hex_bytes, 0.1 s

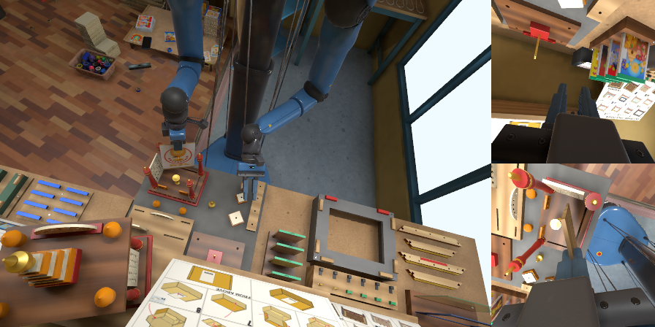R -146 796 461, -6 99 -11, -22 9 97, 4. L 121 835 293, 3 50 -87, 100 0 4, 21. Base. Camera 1822, 11 89 45, 99 -13 0

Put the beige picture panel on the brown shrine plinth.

7F78188327D47E78D5FFF800800800800800800C8D800800800
